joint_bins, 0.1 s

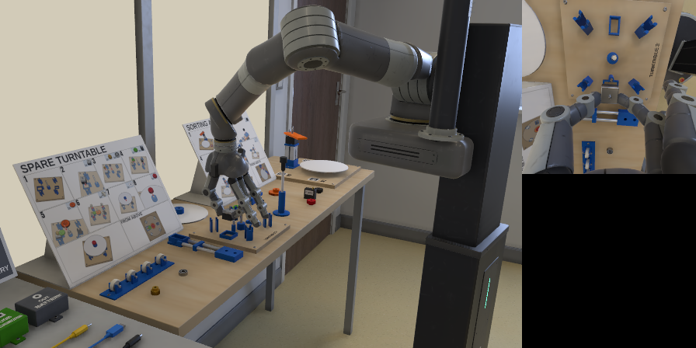R joints -84 75 -65 114 62 68 126, 468 234 890, 2 -10 -100, -98 -22 0, 24, tips 0 -24 175, 30 99 175, 0 23 178, -30 105 172. Torso joints 883. Base. Camera -430 1189 1356, 61 -74 -27, -77 -64 3

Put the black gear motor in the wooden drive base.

127 132 127 127 131 130 127 15 128 128 128 128 128 128 128 128 128 128 128 128 128 128 128 128
